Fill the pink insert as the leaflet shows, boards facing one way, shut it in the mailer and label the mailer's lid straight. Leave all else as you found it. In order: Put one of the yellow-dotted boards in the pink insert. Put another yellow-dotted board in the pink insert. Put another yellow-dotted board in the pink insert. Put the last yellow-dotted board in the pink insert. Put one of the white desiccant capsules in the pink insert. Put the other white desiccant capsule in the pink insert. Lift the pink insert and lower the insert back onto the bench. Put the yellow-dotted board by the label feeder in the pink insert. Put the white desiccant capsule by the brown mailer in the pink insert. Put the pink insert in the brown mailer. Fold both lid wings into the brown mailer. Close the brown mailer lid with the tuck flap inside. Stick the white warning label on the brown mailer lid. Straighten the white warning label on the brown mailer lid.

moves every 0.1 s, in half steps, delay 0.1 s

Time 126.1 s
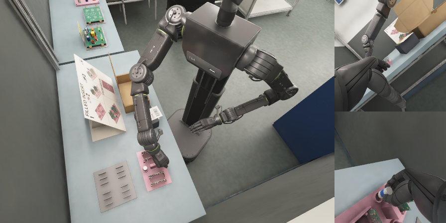C559 R509726313500600500569500428011t513525604i520550605m506548605r491536547l482535543e480660398 L559731365455588488584547529080t513510603i518411604m503410605r489410602l476412586e661669396

R493506505
hold
hold
hold
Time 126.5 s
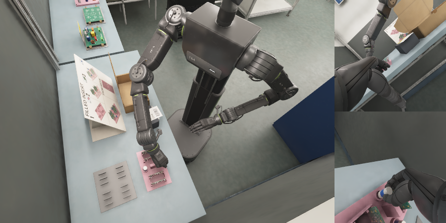C559 R508727313500600499569499428011t513525604i520550605m506548605r491536547l482535543e480661399 L559731365455588488584547529080t513510603i518411604m503410605r489410602l476412586e661669396

hold
hold
R499498504
R499498506
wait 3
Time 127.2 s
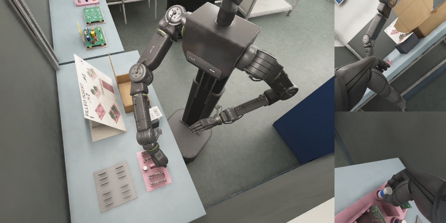C559 R508727314500600499569499428011t513525604i520550605m506548605r491536547l482535543e480661399 L559731365455588488584547529080t513510603i518411604m503410605r489410602l476412586e661669396

hold
R500502500498500498500
R500508500497500496500
R500514500
R500516502
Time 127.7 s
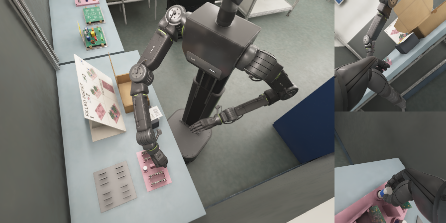C559 R508728313501600498569498428011t513525604i520550605m506548605r491536547l482535543e480661399 L559731365455588488584547529080t513510603i518411604m503410605r489410602l476412586e661669396

R500518502
R500520502
R500514502
R500508502
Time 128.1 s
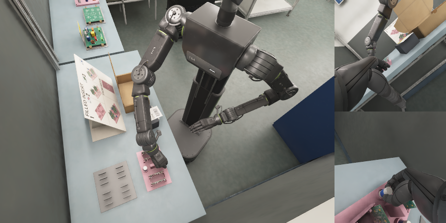C559 R508731313502600498569497428011t513525604i520550605m506548605r491536547l482535543e482663399 L559731365455588488584547529080t513510603i518411604m503410605r489410602l476412586e661669396

hold
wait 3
Lr500501500
Li501500500m501500500r500517501l501507503
Li502500500r501544489l503531505
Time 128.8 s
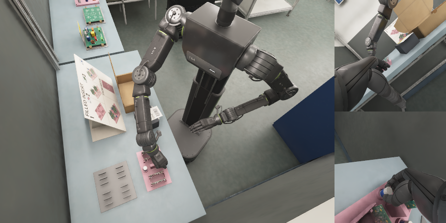C559 R508732313502600498569497428011t513525604i520550605m506548605r491536547l482535543e483663398 L559731365455588488584547529080t513510603i518411604m503410605r489410602l476412586e661669396

Lm502500500r502554464l506551489
Lr502538456l505547465
Ll504525460
Ll501504474
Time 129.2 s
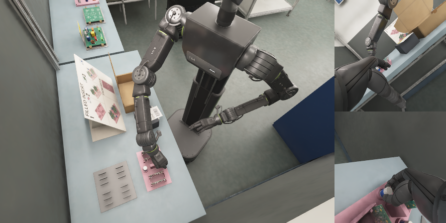C559 R508732313502600498569497428011t513525604i520550605m506548605r491536547l482535543e483663398 L559731365455588488584547529080t513510603i520411604m505410605r491467565l483467567e661669396

Ll500499491
Rt500508498i499496499m499497499 Lr500500496
Rt500503500i500499500m500499500 Ll500500499
Rt500499500i500501500m500501500 Lr500500498
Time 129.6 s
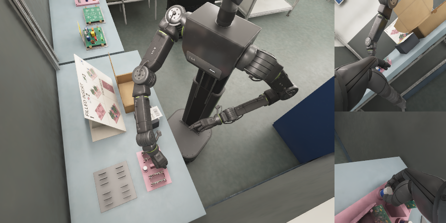C559 R508732313502600498569497428012t513525604i520550605m505549605r491536547l482535543e483663398 L559731365455588488584547529080t513511603i520411604m505410605r492467558l482467551e661669396

Rt500499500i500501500m501501500
Rt500498500i500502500m500502500
Rt500498500i500502500m500503500
Rt500495500i500506500m500506500r500499501l500500501
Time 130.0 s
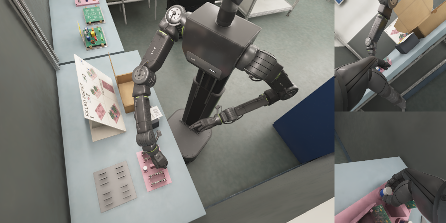C559 R508732313502600498569497428015t513523604i520552606m506550605r491536547l482535543e483663398 L559731365455588488584547529080t513511603i520411604m505410605r492467556l482467550e661669396

Rt500497500m500507500l500499503
Rt500499500r500499505
Rl501499505
R501492504l500500503 L502498500
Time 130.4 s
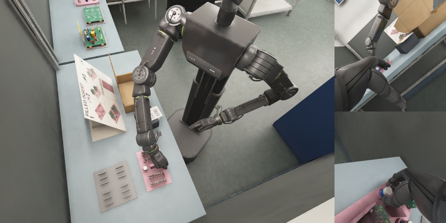C559 R508732313502600498569497428025t512520604i520558606m506557605r491535549l481534545e483663398 L559731365455588488584547529080t513511603i520411604m505410605r492467556l482467550e661669396

R501466504r501498503e476480502 L510492488498506502500
R498432502500502500500r501499503l500500501 L518488473497512505500
R494400503501502504500 L524482462495518507500
R488382502501504508500r500501502l501499502 L527482455493520507500
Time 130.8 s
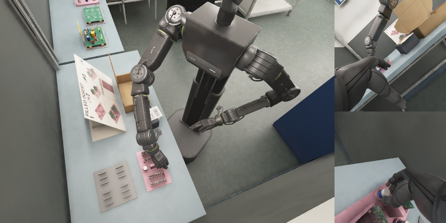C559 R508727313501600498569497428025t513521604i520558606m506558605r492533553l481534548e480661399 L560730363454588489584548526080t513511603i520411604m505410605r492467556l482467550e663667391

R483372505502504512500 L529480451493520507500
R477364506502506514500e447418500 L528480449493520505500
R475360506502506516500 L527478449492520503500
R473360506502506516500 L522476448492520501500
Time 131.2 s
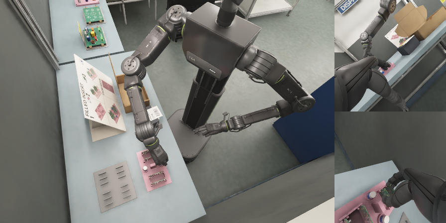C559 R506708313496600498567502426025t513521604i520558606m506558605r492534555l482533550e471651400 L565727355449586491584552515080t513511603i520411604m505410605r492467556l482467550e667659371

R471362509500506516500 L520476446492520499500
R468364517498508514500 L518476445491518497500
R463372536492512511500 L513476443491518495500
R457390561485518506500e436442567 L509474442491516493500
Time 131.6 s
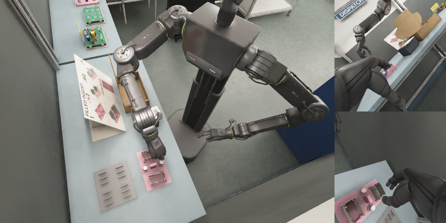C559 R501686314487599499564508424025t513521604i520558606m506558605r492534555l482533550e464637401 L568723346448585494585552503080t513511603i520411604m505410605r492467556l482467550e666649354

R453430586477522497500 L503474443489514492500
R452470607472526490500 L499474443488512488500
R455510616467526483500 L496476446488512486500
R462536617466524479500 L494476446489510483500
